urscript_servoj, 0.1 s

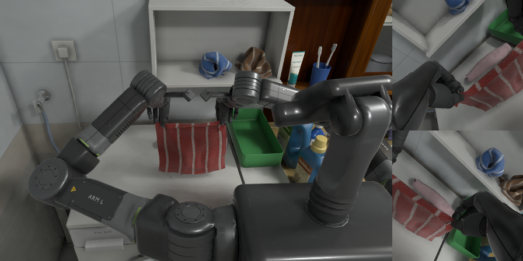R joints 97 3 -73 92 52 -98 73, 487 102 263, 11 1 -99, 98 14 11, 0, tips 16 46 124, 21 62 125, 5 47 125, -13 47 122, -28 49 109. L joints 79 63 -50 114 68 -85 37, 489 289 262, 11 -1 -99, -99 13 -11, 0, tips 12 -40 125, 19 -54 127, 3 -53 126, -12 -47 122, -28 -49 109. Torso joints 293. Base. Camera -301 249 786, 81 -7 -58, -6 -100 3
servoj([1.6905, 0.0506, -1.2670, 1.6128, 0.9049, -1.7077, 1.2684]) # right
rq_move(255) # right
set_thumb([0.016, 0.046, 0.124]) # right
set_index([0.021, 0.062, 0.125]) # right
set_middle([0.005, 0.047, 0.125]) # right
set_ring([-0.013, 0.047, 0.122]) # right
set_little([-0.028, 0.049, 0.109]) # right
servoj([1.3869, 1.1055, -0.8677, 1.9966, 1.1904, -1.4808, 0.6464]) # left
rq_move(255) # left
set_thumb([0.012, -0.040, 0.125]) # left
set_index([0.019, -0.054, 0.127]) # left
set_middle([0.003, -0.053, 0.126]) # left
set_ring([-0.012, -0.047, 0.122]) # left
set_little([-0.028, -0.049, 0.109]) # left
set_torso([0.293])
set_base([0.000, 0.000, 0.0000])

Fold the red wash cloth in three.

servoj([1.7296, 0.0575, -1.2999, 1.6526, 0.9681, -1.7134, 1.3254]) # right
set_thumb([0.018, 0.067, 0.115]) # right
set_index([0.020, 0.050, 0.122]) # right
set_middle([0.005, 0.041, 0.122]) # right
servoj([1.3842, 1.1384, -0.8565, 2.0443, 1.2220, -1.4995, 0.6665]) # left
set_thumb([0.018, -0.065, 0.115]) # left
set_index([0.019, -0.038, 0.120]) # left
set_middle([0.004, -0.046, 0.122]) # left
set_ring([-0.012, -0.048, 0.122]) # left
set_base([0.000, 0.000, -0.0002])
